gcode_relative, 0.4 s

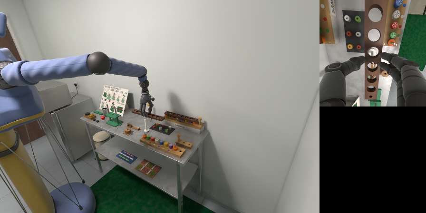R 839 -434 1050, -1 1 -100, -96 -28 1, 40, tips 0 -31 176, 15 31 178, -15 31 178. Base. Camera 197 -1514 1702, 53 73 -43, 79 -61 -8

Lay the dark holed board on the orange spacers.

G91 G1 X-18.3 Y-88.7 Z13.8 A0.0 B0.0 C-0.2 S25.0
